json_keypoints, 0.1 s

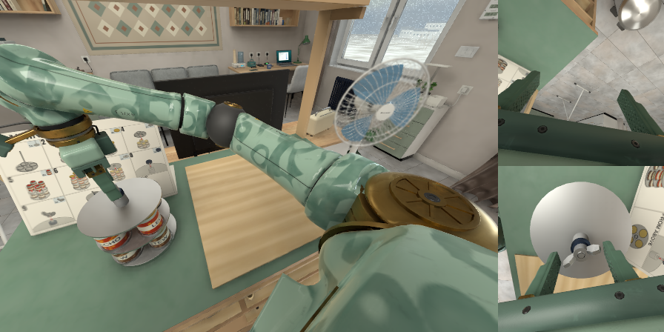R 564 -83 220, 0 0 -100, 99 -12 0, 61. L 443 315 309, 43 -1 -90, -1 100 -1, 110. Base. Head -52 39. Camera 160 -67 489, 48 -61 -63, -78 -62 0
{"right": {"points": [563.5, -82.4, 339.5, 523.9, -77.7, 219.4, 603.9, -87.7, 219.7]}, "left": {"points": [391.9, 316.0, 417.6, 442.8, 380.4, 308.5, 443.7, 250.4, 309.7]}, "base": [0.0, 0.0, 0.000], "head": [-0.902, 0.681]}

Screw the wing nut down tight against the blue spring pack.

{"right": {"points": [564.2, -82.4, 339.0, 524.3, -85.3, 218.8, 604.7, -79.9, 219.1]}, "left": {"points": [392.0, 315.9, 417.4, 442.8, 380.3, 308.3, 443.7, 250.3, 309.5]}}
